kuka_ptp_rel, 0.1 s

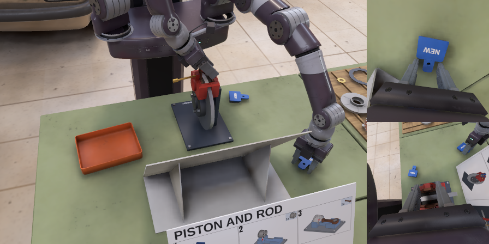R joints -27 -2 43 117 92 34 35, 298 75 1048, 3 64 -77, 100 -4 0, 38. L joints 13 78 9 47 0 46 -75, 579 311 819, -1 0 -100, 88 47 -1, 46. Torso joints 779. Base. Camera 1021 -254 1619, -66 22 -72, 30 95 2

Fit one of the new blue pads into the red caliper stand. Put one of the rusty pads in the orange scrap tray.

R: PTP_REL {A1 0.06, A2 0.17, A3 0.06, A4 -0.15, A5 0.06, A6 0.03, A7 -0.13}
L: PTP_REL {A1 0.05, A2 0.41, A3 -0.12, A4 -0.33, A5 0.00, A6 0.05, A7 -0.05}
